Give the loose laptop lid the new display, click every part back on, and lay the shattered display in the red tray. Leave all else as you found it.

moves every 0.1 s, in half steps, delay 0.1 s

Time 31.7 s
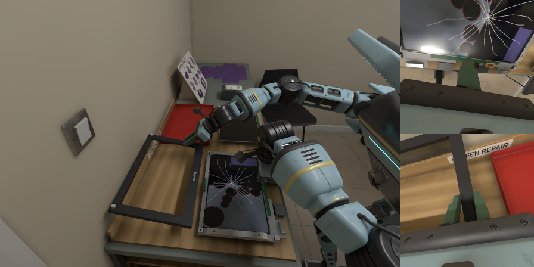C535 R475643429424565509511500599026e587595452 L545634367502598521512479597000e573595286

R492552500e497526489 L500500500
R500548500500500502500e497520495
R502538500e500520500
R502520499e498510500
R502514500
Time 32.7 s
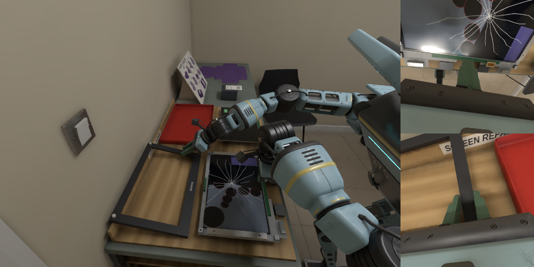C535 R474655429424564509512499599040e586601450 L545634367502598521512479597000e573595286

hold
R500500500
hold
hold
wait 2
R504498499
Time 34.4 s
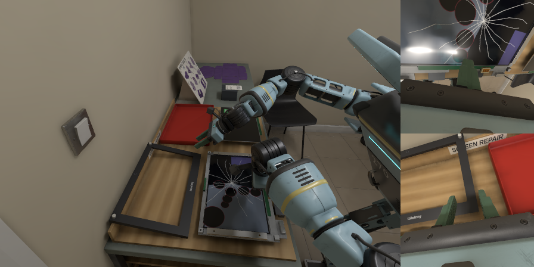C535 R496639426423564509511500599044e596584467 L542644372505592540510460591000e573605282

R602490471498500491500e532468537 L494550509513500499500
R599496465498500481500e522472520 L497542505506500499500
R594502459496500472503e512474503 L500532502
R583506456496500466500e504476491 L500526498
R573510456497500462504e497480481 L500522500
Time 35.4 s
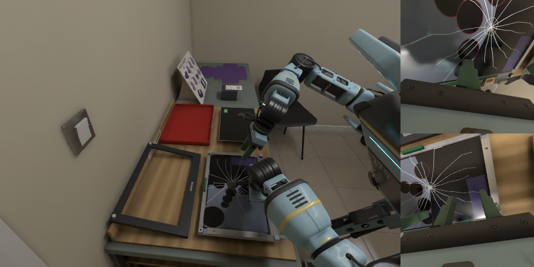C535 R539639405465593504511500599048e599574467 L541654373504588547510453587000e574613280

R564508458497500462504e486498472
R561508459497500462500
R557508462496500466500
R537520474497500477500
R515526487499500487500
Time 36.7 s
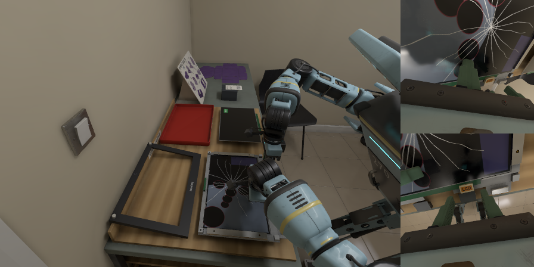C535 R558644393500600500511500599052e594577459 L541654373504588548510452587000e574613280

hold
hold
hold
R496520499
R498536500
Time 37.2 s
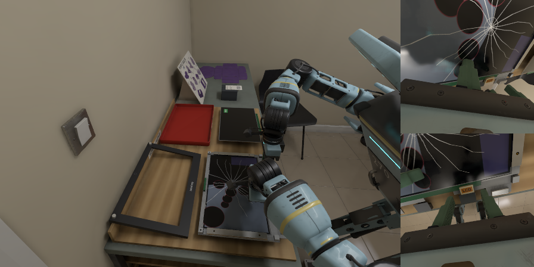C535 R557645393499600500511500599052e594577459 L541654373504588548510452587000e574613280

R498540500
R496534501e495512497
R496526499e498506500
R496516499e499502498
R496510501
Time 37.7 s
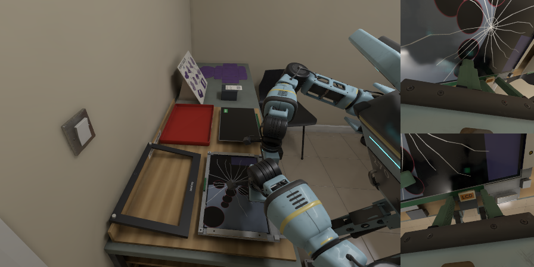C535 R558654393500600500511500599052e593581459 L541654373504588548510452587000e574613280

hold
hold
R496502501500500498463
hold
hold
hold
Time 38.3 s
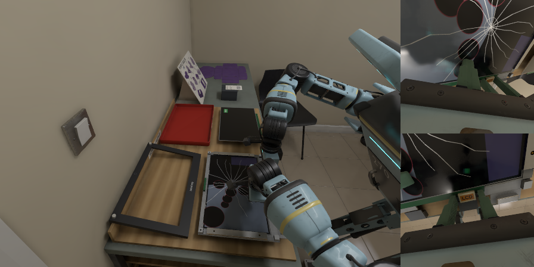C535 R557654393500600500511500599031e592581459 L541654373504588548510452587000e574613280

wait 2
R496498501
R496490501
R496480501
R496470499
R496464499 L500546498
R496482501
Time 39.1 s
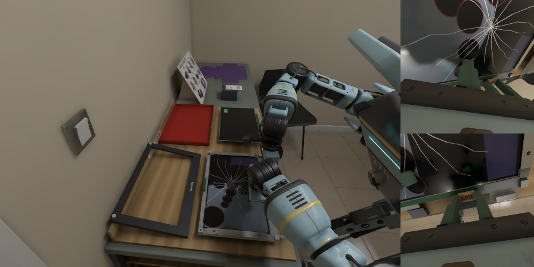C535 R557650393500600500511500599031e593580459 L541654373504588548510452587000e574613280

R494488501
R496496501
hold
hold
hold
hold
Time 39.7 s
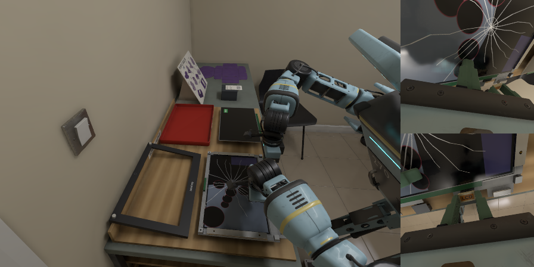C535 R558647393500600500511500599031e594578459 L541654373504588548510452587000e574613280

hold
R496504501
hold
R496504501
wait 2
R501504523499500496500 L500526498
R506504551498500491500 L500502498
R513504573497500487500e525506556 L500476498
R518504585498500485500e532506561 L497450495496500501510
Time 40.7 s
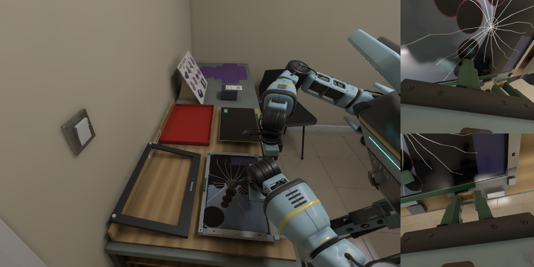C535 R558648398503600500511500599031e595580464 L541654373505589546510454588000e574613280

R519502589499500485500e535508560 L490442475491500502508
R519504591499500485500 L481456450483500502510
R517504591500500484500 L471480425475500502500
R518508587500500484500 L466500411471500501519
R513520571499500487500 L464506405468500503500e506472483
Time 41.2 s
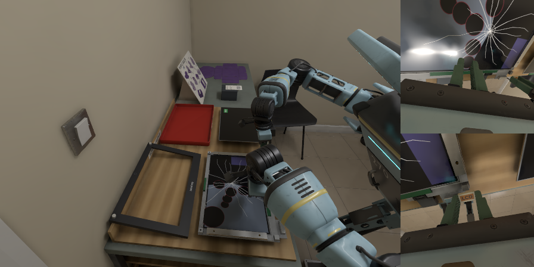C535 R564649425519598498511500599031e607584483 L536643360503595532510468594023e574603278

R510536552498500491500 L464506405468500505509e506472485
R507550531e505518512 L463504407468500503500e504478491
R502552509 L467504416471500501503e503484495
R500540500 L475502434477500503500e503488495
R500526498500500500515 L485502459485500502500e503494495
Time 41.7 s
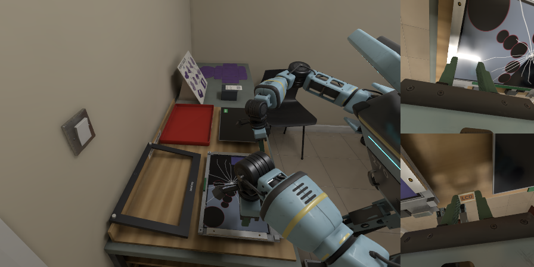C535 R566660435524597497511500599031e609589486 L526644336501600505511495599038e576597275

R500512500 L494500482e500498498
Le500498500
hold
L500502502
hold
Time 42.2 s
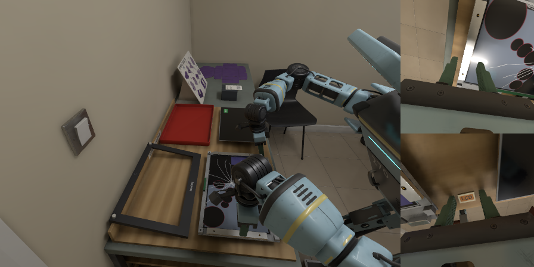C535 R566662435524597497511501599046e608589486 L525644332500600500511500599038e576597275

hold
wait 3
R502498499 L500500500
hold
R502498499
hold
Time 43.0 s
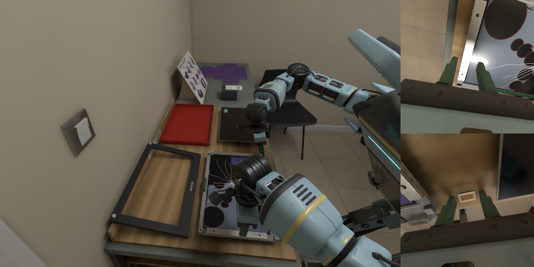C535 R566662435524597497511501599046e609589486 L525644332500600500511500599038e576597275

R500500500
hold
R500482500
R500454500
R485434494501500502500
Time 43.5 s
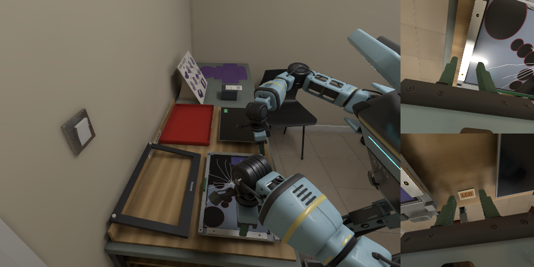C535 R566657435524597497511501599046e609588487 L525644332500600500511500599038e576597275

R462430487502500507496
R436446476503500513500
R413474466502500519497e461484449
R402492462501500521500e457492442
R402496462503498523500e459494441
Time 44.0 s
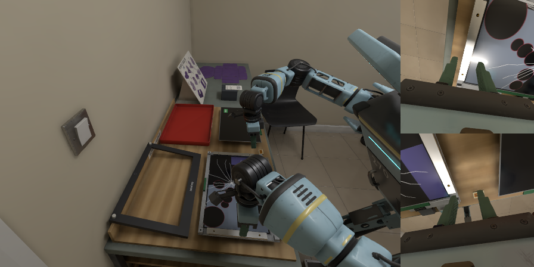C535 R547645428511599499511500599039e602582476 L525644332500600500511500599038e576597275

R419498468502498519500
R446500478501500513500
R470502489500500508500
R489500495501500504500
R498500500
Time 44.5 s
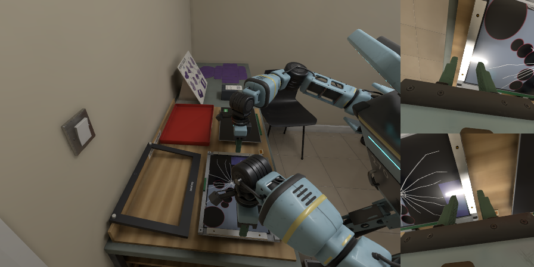C535 R534645422501600500511500599039e596583467 L525644332500600500511500599038e576597275

hold
hold
R500512502 L500512500
R500528502 L500530500
R500538502 L498538500
R500538502 L498536500
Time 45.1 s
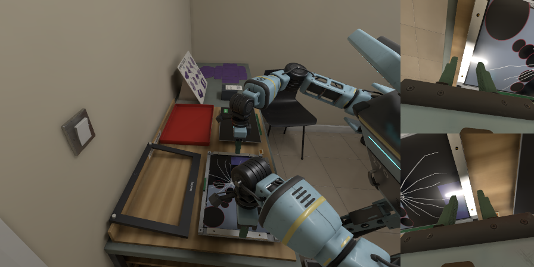C535 R534648423500600500511500599039e596585468 L525649332500600500511500599038e576600275

R500528502 L500528500
R502518500 L502520500
R500510500 L500508500
R500504500
L500500500
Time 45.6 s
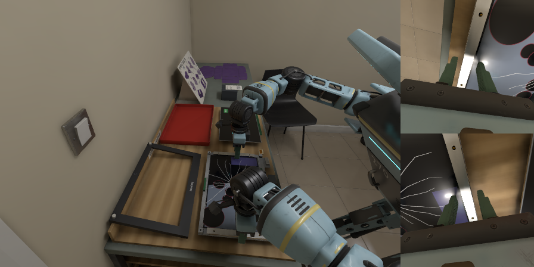C535 R534654423500600500511500599039e595588468 L525654332500600500511500599038e575602274

R500498500500500500470 L500500500500500500471
hold
R500500500
hold
R500500500
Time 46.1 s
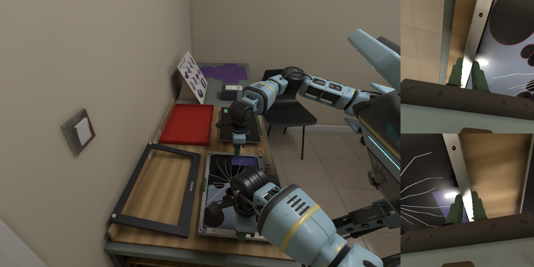C535 R534654423500600500511500599018e595588468 L525654332500600500511500599018e575602274

R500496500 L500496500
R500488500 L500488500
R500476500e504482499 L500476500
R500470500 L500470500
R500472500 L500470500
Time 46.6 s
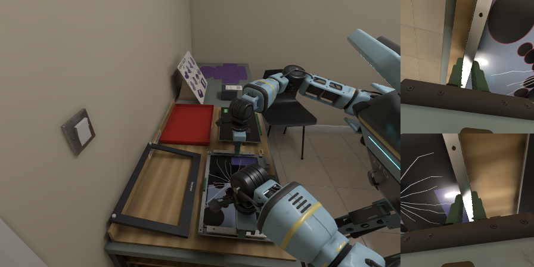C535 R534650423500600500511500599018e596586468 L525650332500600500511500599018e576601274

R500478500 L500478500
R500486500 L500488500
R500496500
hold
hold
R504502528 L488496491
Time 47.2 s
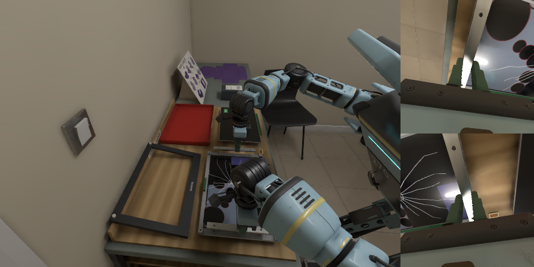C535 R534647423500600500511500599018e596584468 L525647332500600500511500599018e576599275

R507508555 L476492480
R507524564 L469490474
R507542555e521514534 L468490472
R504554534 L466490471
R502556511 L466490471
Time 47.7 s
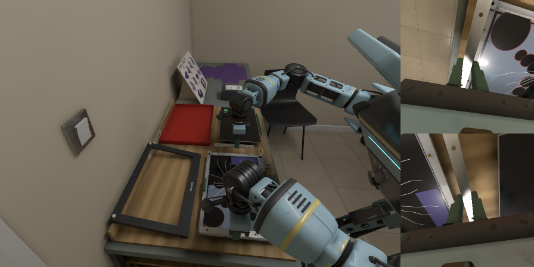C535 R536652435500600500511500599018e600586475 L519645327500600500511500599018e575598275

R500546500 L471492474
R500530498500500502516 L478494480
R500514498 L488496491
L497498497e500492502
hold
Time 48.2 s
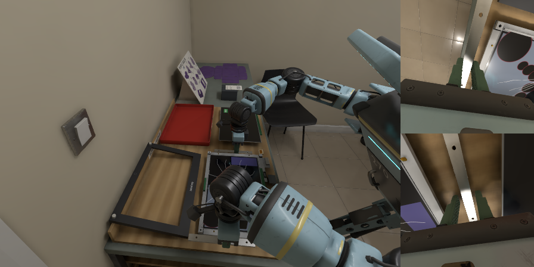C535 R536662436500600500511500599034e600591477 L512643321500600500511500599018e575597278

hold
hold
R500470500
R500440500
R503424495503496503500e509458498
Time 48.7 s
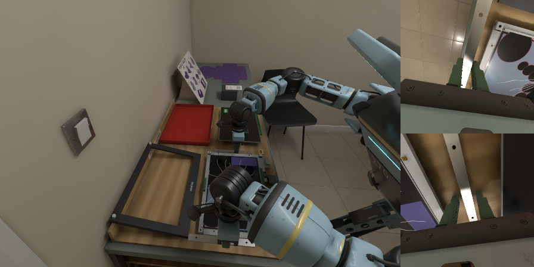C535 R536658436500600500511500599034e601589477 L512643321500600500511500599018e575596278

R507424487509488506500e508454494
R512448476514480512500e511460497
R517478471517476516500
R518490469518474519500
R518492469517474516500
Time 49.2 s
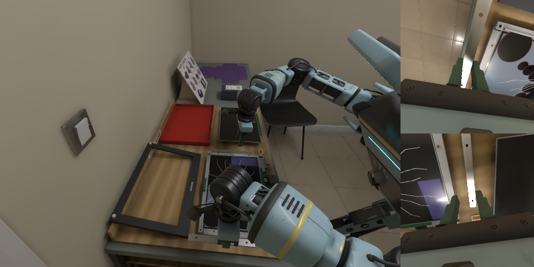C535 R539644431488599510496489599034e603579476 L512643321500600500511500599018e575596278

R518490469517474516500
R518490467517474516500
R516490467517474516500
R516492467519474517500
R516490467519472517500e498474481
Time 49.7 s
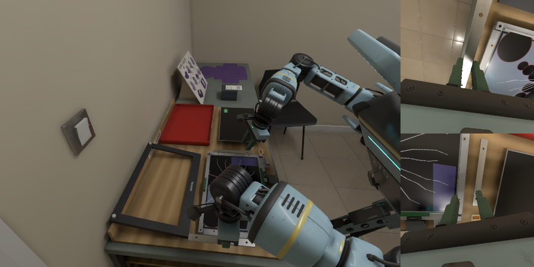C535 R544642423471594520476473593034e603575474 L512643321500600500511500599018e575596278

R518490467517472516500
R518488467516474518500
R516490467519474517500
R517490465519474517500
R517492465516474518505
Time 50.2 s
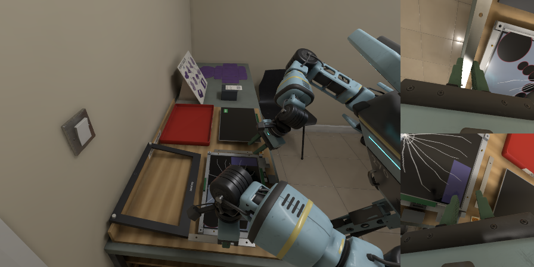C535 R548639414450583525460452578034e602569468 L512643321500600500511500599018e575596278

R515494463518476519500e487494470
R513494462520478519508
R512498460520478519500
R510500459520478519508e478502454
R510502457520478521500e477506451
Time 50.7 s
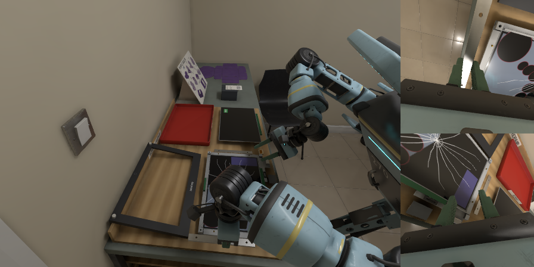C535 R552637403430567525455432558044e598566458 L512643321500600500511500599018e575596278

R510502457520480521508
R509504457521480522500
R509504455521480522507
R511504455520480521500
R511504455520480521508
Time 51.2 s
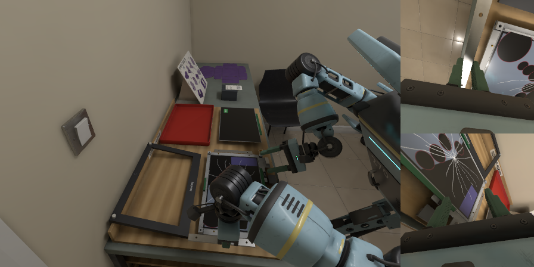C535 R555638391414546521462414534067e593568441 L512643321500600500511500599018e575596278

R511504455520480521500e494504424
R509504455520480521508
R509504455520480521500
R510504459520482519500
R508502475511490513500e495518472
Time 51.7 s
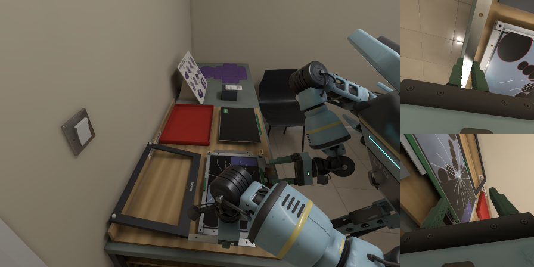C535 R558639378404525510476403510083e591570422 L512643321500600500511500599018e575596278

R502500490503496505500e487528511
R500500500500500500503e485530527
R500502498502498500500e490522516
R503502488505494505500
R503500488505496505500
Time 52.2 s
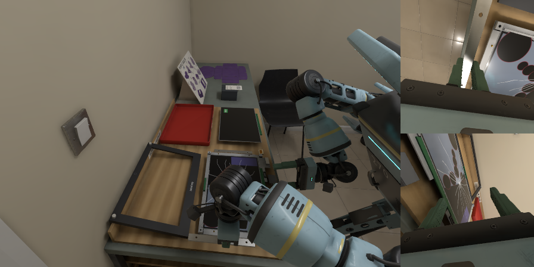C535 R559640375402518506482402503086e588576420 L512643321500600500511500599018e575596278

R501500494503498503500
R500500500
hold
hold
R493514502500504500500
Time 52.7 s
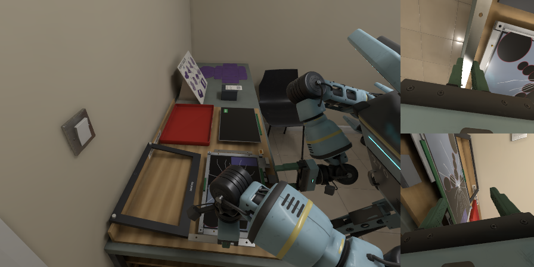C535 R559640373401515504485401500086e588576419 L512643321500600500511500599018e575596278

R484532504500508500500
R474536506500508500500
R466526506498506500500
R466516506e500502502
R468508505e501496502
